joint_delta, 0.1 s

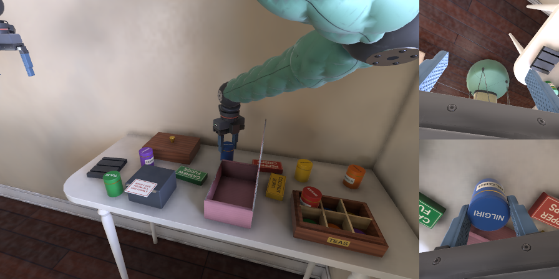R joints 47 68 -75 89 74 -65 -7, 685 -602 90, 0 0 -100, 48 -88 0, 51. L joints 58 39 -61 106 68 -103 58, 751 156 351, 0 0 -100, 0 -100 0, 110. Torso joints 889. Base. Camera -23 -516 505, 88 -2 -47, -1 -100 1

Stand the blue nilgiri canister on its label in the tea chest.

R529527506527521466494491 B500500500
